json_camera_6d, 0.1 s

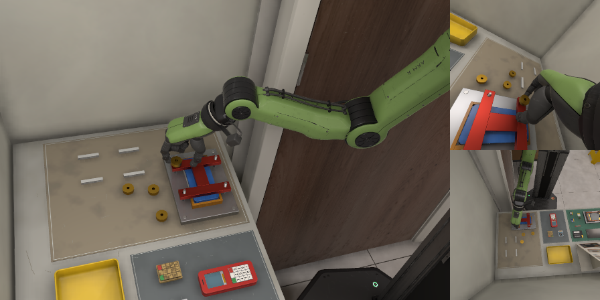R -97 24 1074, -11 66 74, -99 -13 -4, 24, tips 15 21 125, 14 76 126, 6 43 74, -10 40 66. Base. Camera 1706, 11 -66 -74
{"arm": {"position": [-0.097, 0.024, 1.074], "rotation": [-0.073, 0.740, -0.668, -0.991, -0.131, -0.037], "gripper": 0.024, "thumb": [0.015, 0.021, 0.125], "index": [0.014, 0.076, 0.126], "middle": [0.006, 0.043, 0.074], "ring": [-0.010, 0.040, 0.066]}, "base": [0.000, 0.000, 0.000]}

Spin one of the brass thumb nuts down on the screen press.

{"arm": {"position": [-0.088, 0.016, 1.082], "rotation": [-0.107, 0.733, -0.671, -0.988, -0.151, -0.007], "gripper": 0.009, "thumb": [0.015, 0.021, 0.125], "index": [0.015, 0.066, 0.125], "middle": [0.006, 0.043, 0.074], "ring": [-0.010, 0.040, 0.065]}, "base": [0.000, 0.000, 0.000]}
